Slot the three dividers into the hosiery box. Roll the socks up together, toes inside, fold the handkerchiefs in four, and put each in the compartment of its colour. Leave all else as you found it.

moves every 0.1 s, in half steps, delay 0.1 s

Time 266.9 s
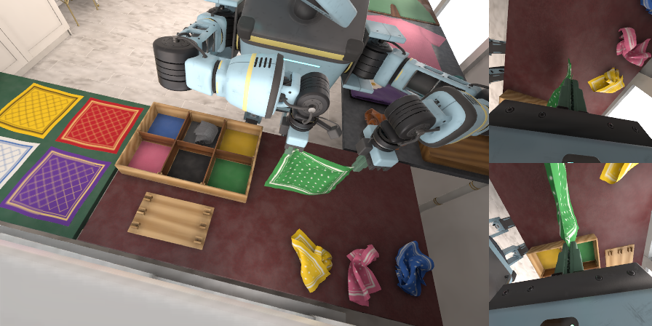C559 R544635344500600500478500402002e468581362 L595635333501600499496499400002e668593352

R508496540 L508496540
R509498538e501488503 L509500538
R507500531 L507500531
R507500522 L504500523
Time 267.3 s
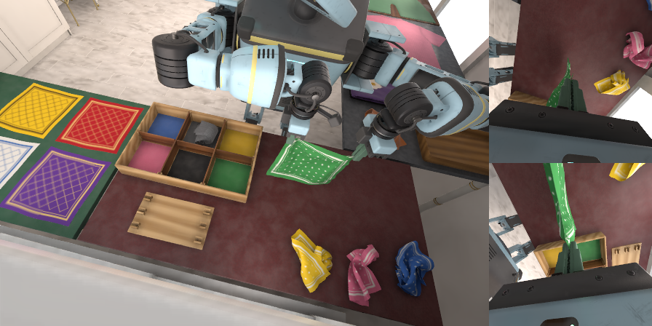C559 R546634352500600500478500402002e469580363 L597634340500600499496499400002e671593355

R504498512 L502500511
hold
L500500500
hold
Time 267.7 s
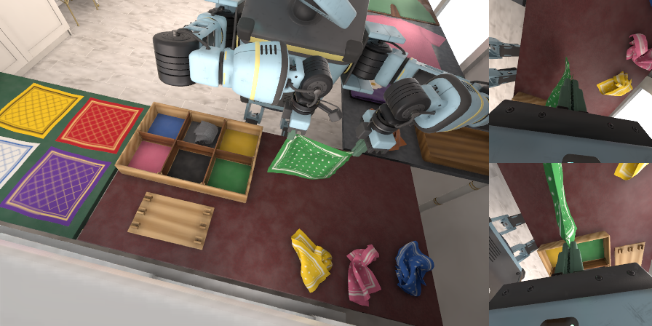C559 R546634355500600500478500402002e469579363 L597634343500600500496500400002e672593356

hold
hold
hold
hold
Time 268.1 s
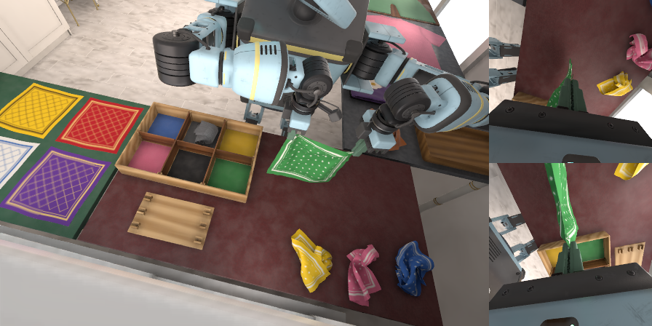C559 R546634355500600500478500402002e469579363 L597634344500600500496500400002e672593356

hold
hold
hold
hold
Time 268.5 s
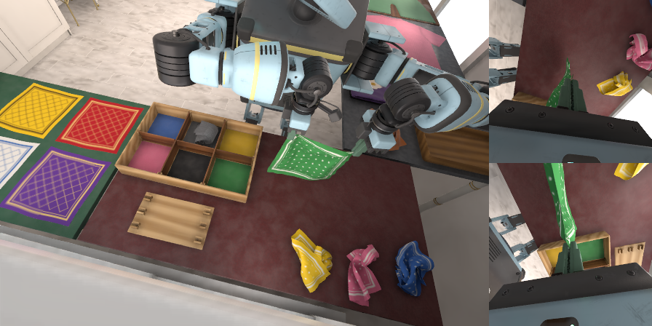C559 R546634355500600500478500402002e469579363 L597634343500600500496500400002e672593356

hold
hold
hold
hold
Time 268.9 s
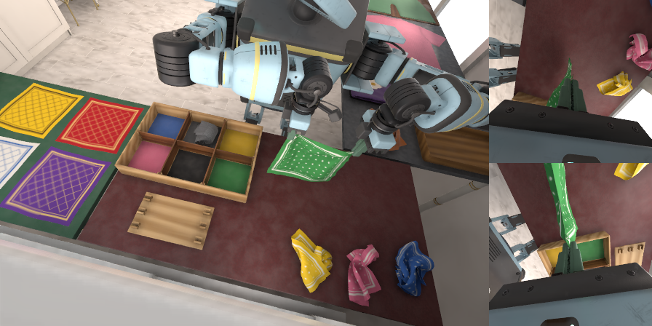C559 R546634355500600500478500402002e469579363 L597634343500600500496500400002e672593356

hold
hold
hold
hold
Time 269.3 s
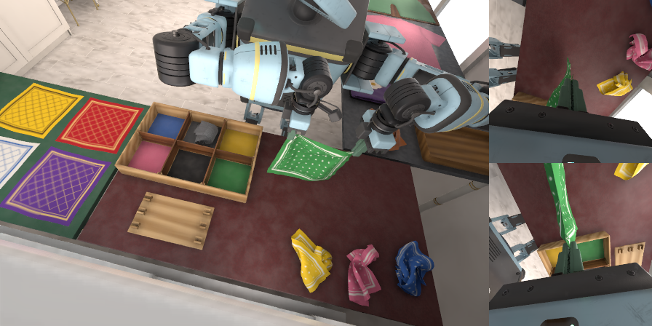C559 R546634355500600500478500402002e469579363 L597634343500600500496500400002e672593356

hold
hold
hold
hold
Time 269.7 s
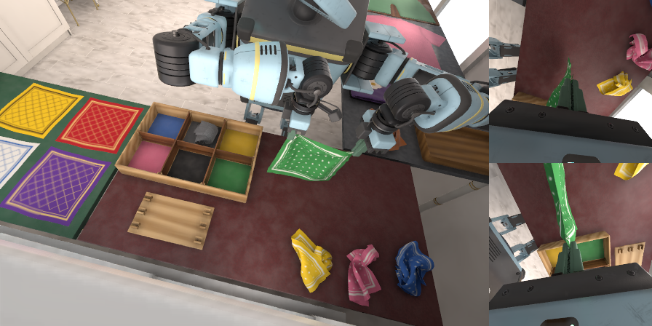C559 R546634355500600500478500402002e469579363 L597634343500600500496500400002e672593356

R497500486 L497500486500502500500
R494498470 L494498470500504500500
R488498453 L490498453500506500500e484494485
R486498441 L486496441497508501500
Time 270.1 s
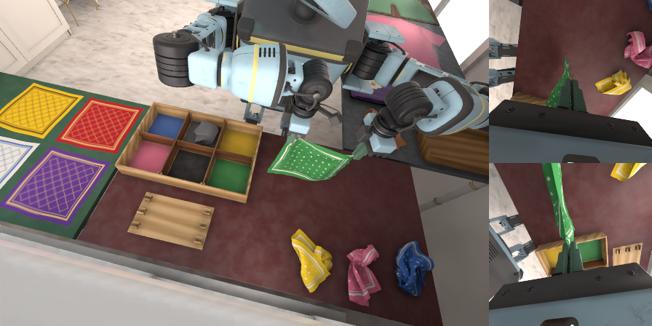C559 R546634350500600500478501402002e469580363 L596634339500600500494500400002e671593355

R484496436 L486496437497508501500
R486496437 L486496437500508500500
R486500437e507500498 L486498435500508500500
R486502437 L486502435498508499500
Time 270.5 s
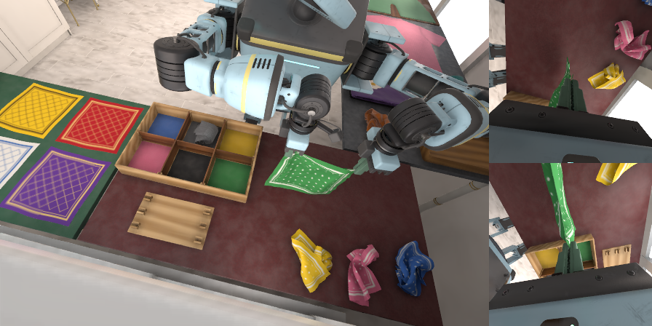C559 R543633337500600501478501402002e469582362 L593633325500600500488500401002e666593350

R484502436 L486504437498508499500
R485506439 L487506439500510500500
R486510441 L488510442498510499500
R490518453 L490518453498508499500
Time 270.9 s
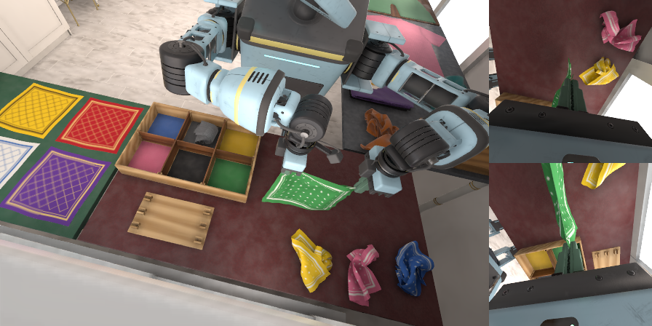C559 R539634323500600501479501402002e472584361 L590634312500600500481500402002e659593345

R497534486 L497532486497508501500e497510497
R505546519 L505544521499508502500e519510512
R509550538 L511550538500506500500e528516517
R511548543 L509550542500504500500
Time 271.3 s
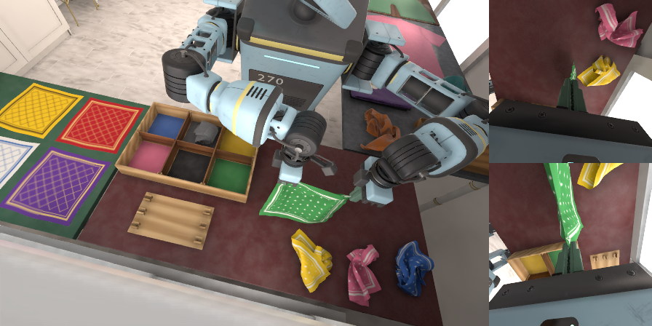C559 R539642322500600500479500402002e472588360 L590642311500600500475500403002e658595344

R509550542 L509550544500504500500
R509548542e492514499 L509548542500504500500
R511546543 L509548544502504501500
R511546543499500502500 L509546544502506501500
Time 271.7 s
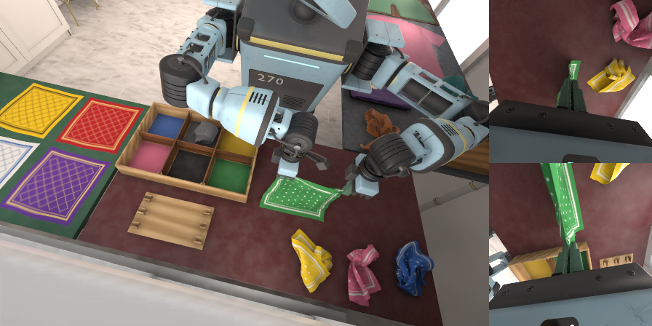C559 R541653331500600500479500402002e470592360 L592653320500600500473500404002e663600347

R509548542 L511546543500506500500
R509550544 L511548543500506500500
R509546544 L509548544500506500500
R511546543 L509546544500506500500
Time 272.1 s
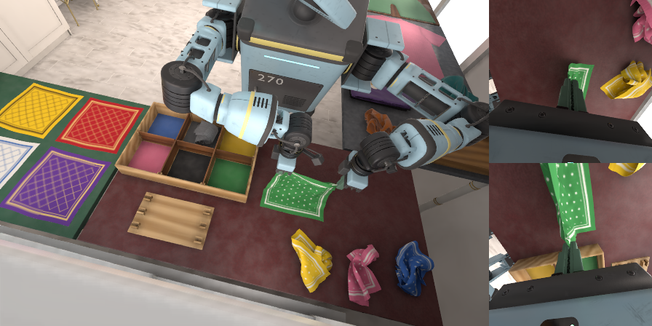C559 R543663341500600500479500402002e469597360 L594663329500600500468500405002e668605351

R511548543 L511548545500506500500
R511548545e507518498 L511548545500506500500e512512513
R511546545 L509548544500506500500
R509546542 L509544542500506500500
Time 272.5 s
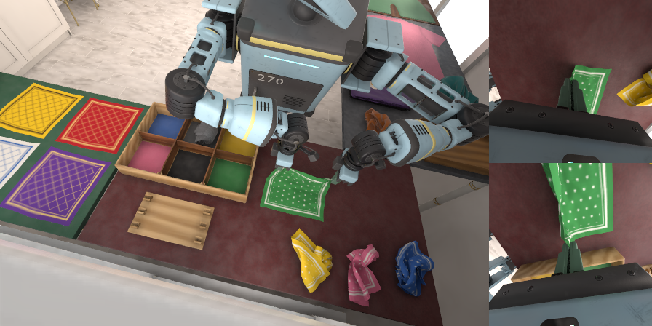C559 R545674350500600500479500402002e470602359 L596674339500600500464500407002e671608354

R509538533 L508536535
R506526524 L506526524500502500500
R503514514 L502514511500502500500
L500504504
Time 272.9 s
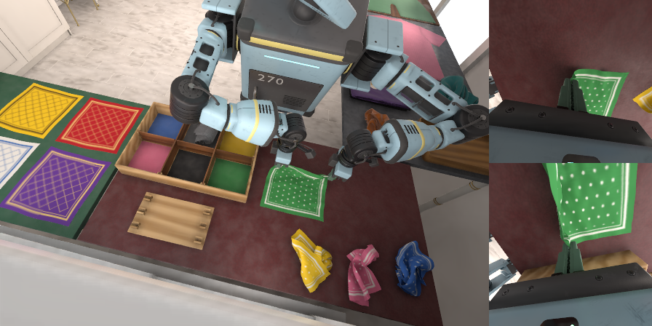C559 R547681357500600500479500402002e472606359 L598681346500600500462500407002e673612357

hold
hold
hold
R498496493503500499500 L498498493500504500500
R494494487 L495494485500508500500
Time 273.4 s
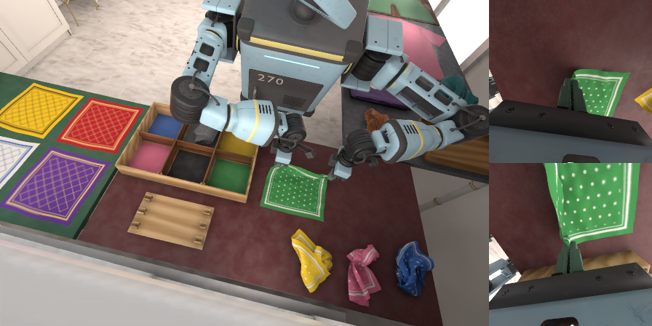C559 R547681357500600500479500402002e472607359 L598681346500600500461500408002e673612357

R491492479505500498500 L492490476500514500500
R489490474509502499500 L489488468500518500500
R487492472509502499500 L488488465500518500500
R488496470510500497500 L488492465500518500500
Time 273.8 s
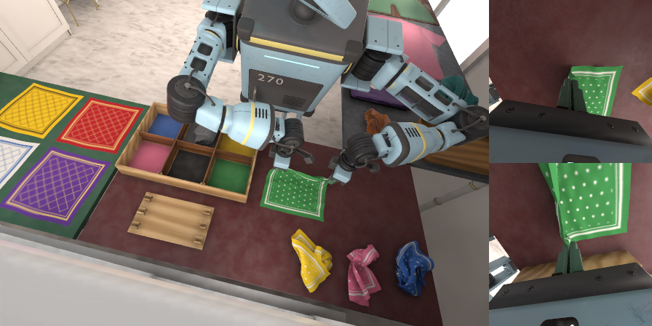C559 R545679352501600506478506403002e470607359 L596679340500600500452500413002e671611355

R488500470510500497500 L489498468500518500500
R488504470510500497500 L489504468498516499500
R489508468510500497500 L489508468498514499500
R489512468510500497500e502508501 L491510469500516500500
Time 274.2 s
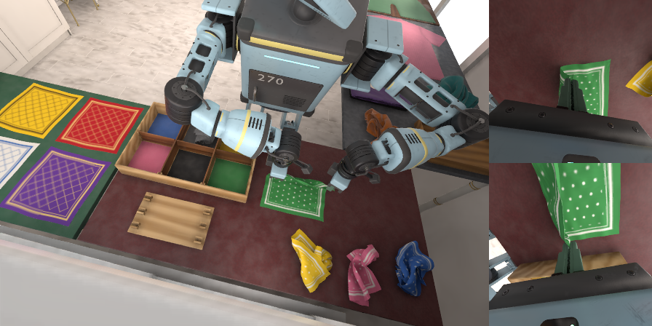C559 R543679346503599513478513403002e468608360 L593679333500600500441500419002e667611351

R490514470510500497500 L490514470500516500500
R489516472509500499500 L489516472500514500500
R489520472509500499500 L491518473500514500500
R491520473507500498500 L493520474500514500500
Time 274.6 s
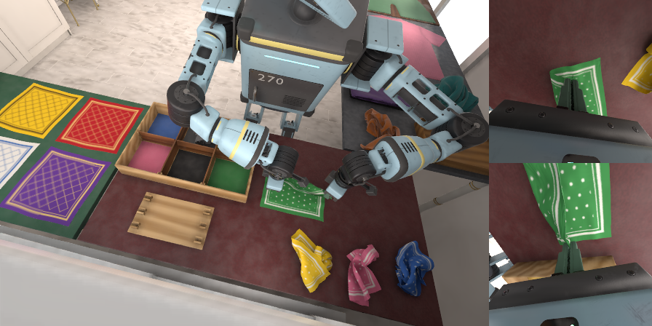C559 R540683339504598520478521405002e469611360 L591682326500600500432500426002e664612348

R492522476507500498500 L492524476500514500500e483502487
R492524477507500498500 L492524476498514499500
R490526477508500497500 L492522476498514499500
R490524477507500498500 L493524478500512500500
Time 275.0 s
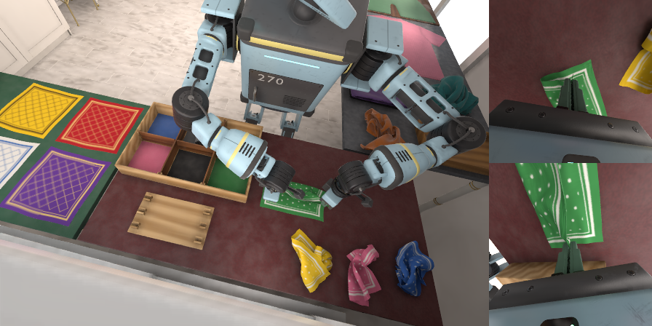C559 R539688334506596526479527406002e472616360 L589687321500600500425500434002e660613346

R494520483506500500500 L494520483500510500500
R498514489504500500500 L496514488499508502500
R497508492 L498508493
hold
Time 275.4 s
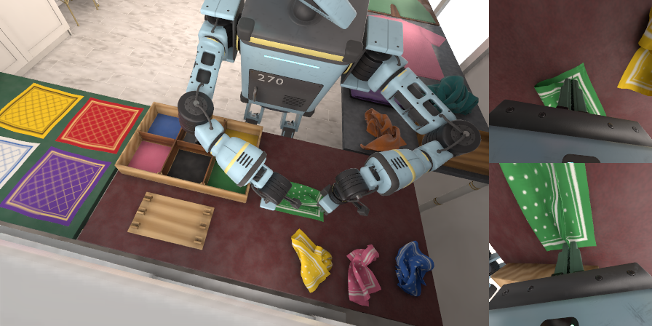C559 R537691330507595530479531407002e475619360 L588691317500600500421500439002e657615344

hold
hold
R500502500 L499500497501502498500
R499504497503500499500 L498504495
R498508493505500498500 L497508492500504500500
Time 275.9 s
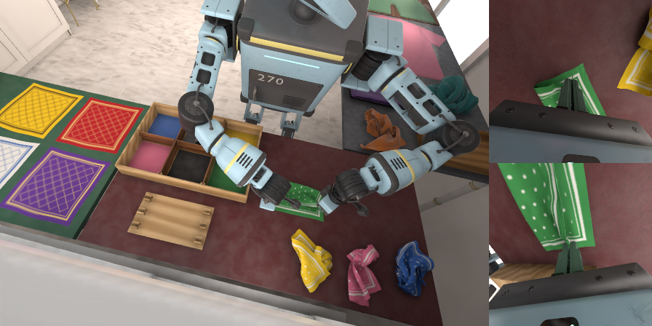C559 R537692330506595530479531407002e475620360 L588691317500600500420500440002e657615344

R497508490 L497510490500506500500
R497510490503498499500 L498508489500506500500
R495510490504498500500 L498508489500506500500
R497510492505500498500 L498510489498506499500
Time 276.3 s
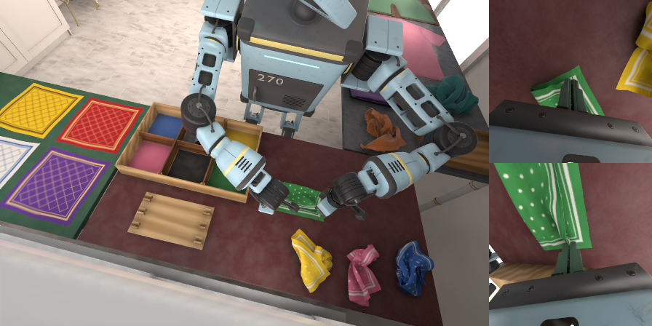C559 R537694328507594533480533408002e477621360 L587693315500600500418500442002e655616343

R497508492505500498500 L498510489498506499500
R497508492 L497508490
R498506493503500499500 L498506495500504500500
hold
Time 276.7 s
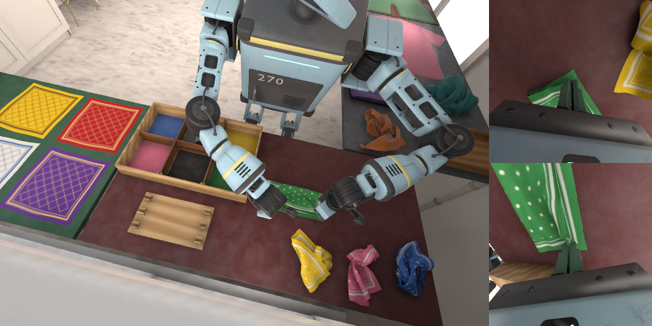C559 R536695326508593536480537409002e480623360 L587695313501600500416500446002e654617342

hold
hold
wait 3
L500502500
L501502498500500500510
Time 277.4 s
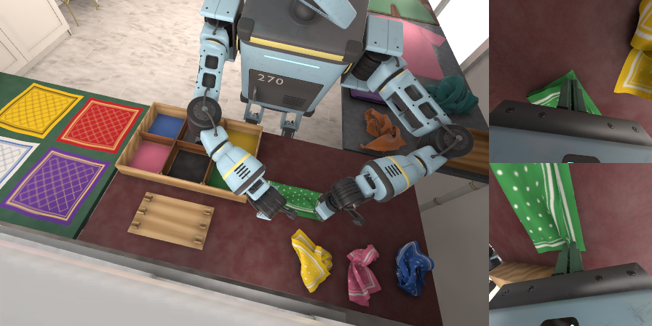C559 R536696326509593537480538409002e481624360 L587695313501600500415500447002e654617342

L500502500500500500507
L500500500
hold
L500498500500500500508
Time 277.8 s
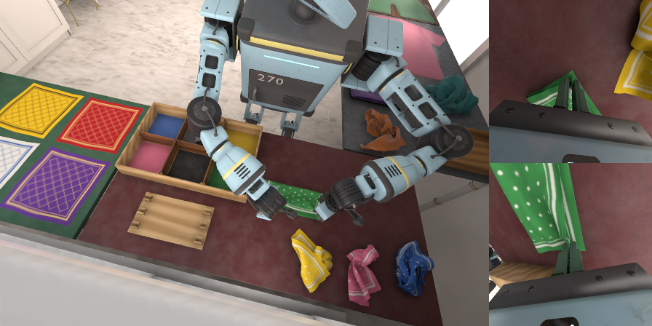C559 R536696326509593537480538409002e481624360 L587695312501600500415500447008e654617342

hold
L500500500
L500502500
L500502500500500500508
L500502500
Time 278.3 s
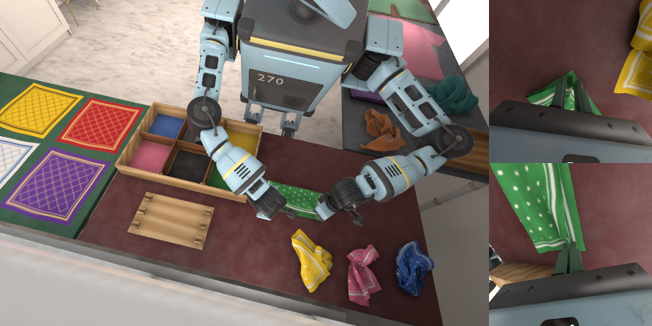C559 R536696326509593536480538409002e481624360 L587695312501600500415500447016e654617342

L500502500
L500502500
L500502500500500500508
hold
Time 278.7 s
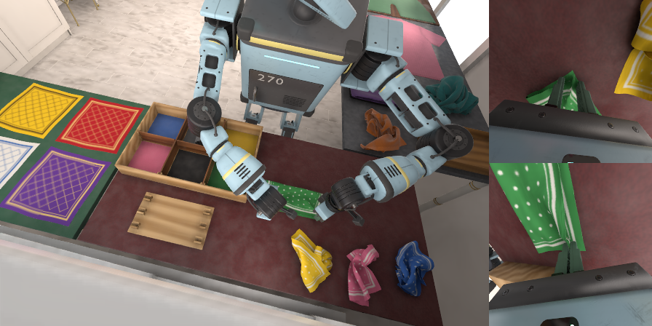C559 R536696326509593537480538409002e481624360 L587696312501600500415500447024e654617342

hold
L500502500
hold
hold
hold
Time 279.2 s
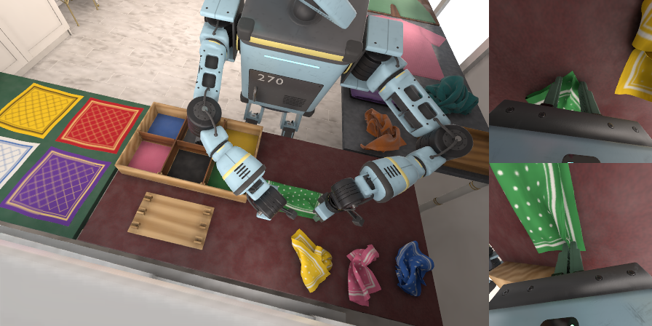C559 R536696326509593537480538409002e481624360 L587696312501600500415500447032e653618342

hold
R499498497500500500518 L500490500
R498492495500500500526 L500478500
R497480486 L500464500
R495468479500500500514 L500454500500500500503
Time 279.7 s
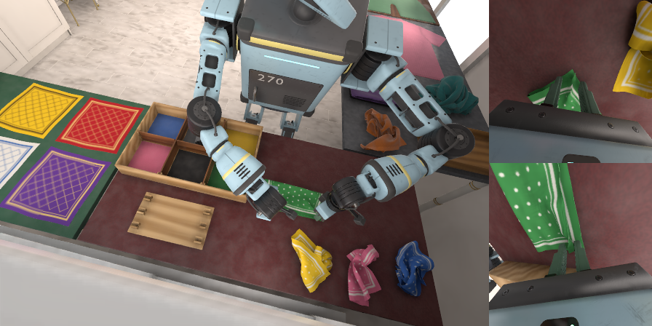C559 R535694325509593537480538409024e481623360 L587693313501600500415500447032e654617342

R492458482495500502500e494468493 L499456502502506501500
R490454494490500503500e474460496 L499464508502514501500
R486454503488500504500e458460499 L499470513500518500500
R486452509486500503500 L499472515500520500506
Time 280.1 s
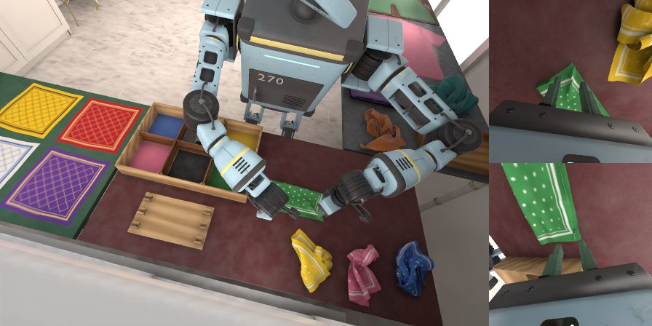C559 R534685322507595532480533408030e479617359 L587684314500600500412500453035e656613343

R486454514486500503500 L499476515500520500500
R487450512486500503500 L500472511500522500503
R486456514488500504500 L501476515502522501500
R487456512486500503500 L499478513500520500500
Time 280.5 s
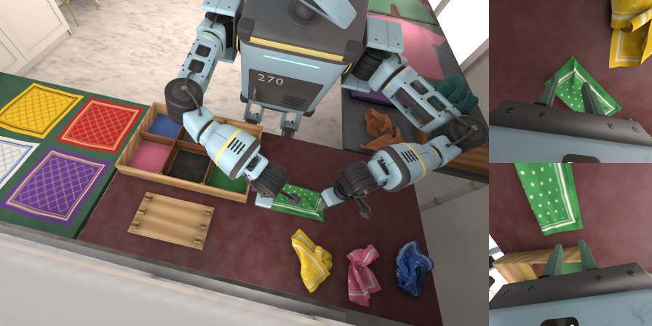C559 R530675325505598521479522405030e469609360 L587678317500600500406500467044e657610343

R490462509488500504500 L500482511500516500500
R493472508492500503500 L499486508500512500500
R497486503 L500492504
hold
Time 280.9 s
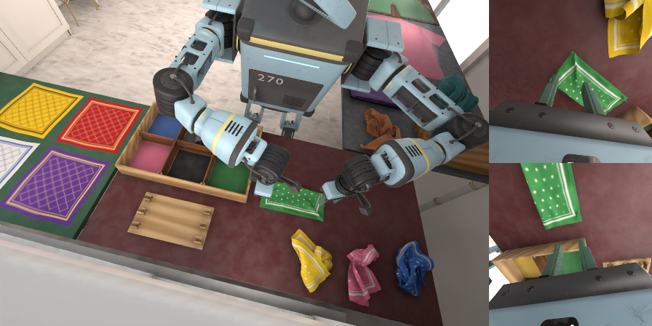C559 R528668327502599513478514403030e463603361 L587675319500600500402500478044e659609344

hold
hold
R486496508498500499500e485488505 L500504500500506500500
R471490515496500500500 L501508503502510501500
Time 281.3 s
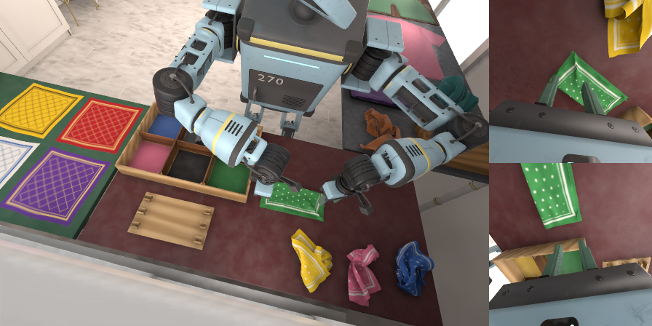C559 R528668327502599514479514403030e463603361 L587674319500600500402500478044e659609344

R456484520493500502500 L502514507501516503500
R445484526491500501500 L502518507499520502497
R440480528491500501500 L502518507499520502500
R437478529490500503500 L503518508499520502500e505500504
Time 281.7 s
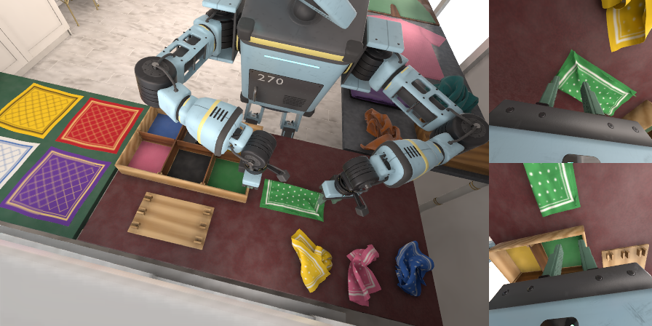C559 R518665332502600508479508403030e452599365 L587678320499600500400499491041e659610345

R437480529490500503500 L503518508501522503500
R438480528492500503500e440476544 L504518506500522504497
R435486529495500502500 L503520508499522504500
R436490527 L503518508499520502500
